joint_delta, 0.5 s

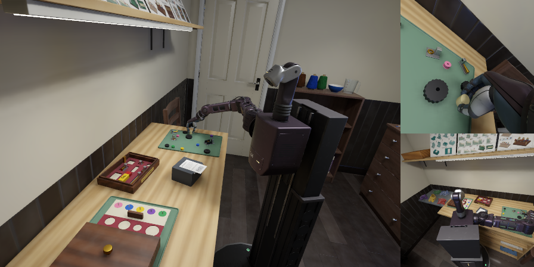R joints 92 110 -113 72 99 -33 -4, 251 -688 31, 0 0 -100, 80 -59 0, 16, tips 12 25 105, 20 53 106, 5 54 105, -8 34 54, -18 33 48. Torso joints 651. Base. Camera 566 743 669, -24 -88 -41, -97 22 8

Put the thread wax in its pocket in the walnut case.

R461481662594442360503485t501507498i499495498m500498500r500501496l501500498 B500500500
